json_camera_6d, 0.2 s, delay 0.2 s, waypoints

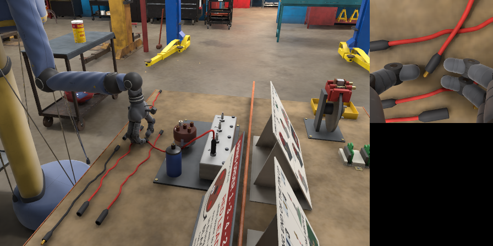R -176 71 1290, 12 90 43, -46 43 -78, 34, tips 0 -29 158, 15 27 160, -15 26 160. Base. Camera 686, -1 -88 -48
{"arm": {"position": [-0.176, 0.071, 1.290], "rotation": [0.881, 0.104, -0.461, -0.458, 0.429, -0.779], "gripper": 0.034, "thumb": [0.000, -0.029, 0.158], "index": [0.015, 0.027, 0.160], "middle": [-0.015, 0.026, 0.160]}, "base": [0.000, 0.000, 0.000]}

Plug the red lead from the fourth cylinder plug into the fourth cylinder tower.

{"arm": {"position": [-0.176, 0.069, 1.289], "rotation": [0.880, 0.098, -0.465, -0.460, 0.423, -0.781], "gripper": 0.033, "thumb": [0.000, -0.028, 0.159], "index": [0.015, 0.027, 0.160], "middle": [-0.015, 0.027, 0.160]}, "base": [0.000, 0.000, 0.000]}
